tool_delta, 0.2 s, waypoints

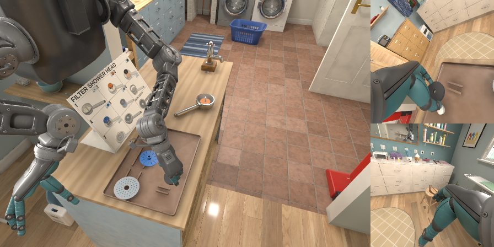R -320 517 231, 21 92 -34, -79 -5 -61, 96, tips 15 -12 123, 21 106 124, 4 106 125, -13 107 122. L -49 711 457, 7 98 18, -57 -11 82, 34, tips 15 -11 124, 15 -76 125, 7 -44 67, -10 -41 60. Base. Camera 784, 0 69 72, 100 0 0

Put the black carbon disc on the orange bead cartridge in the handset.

R500500500500500500500 L458531508501502503485t500495500i501506499m500500501r500500500 B500500500
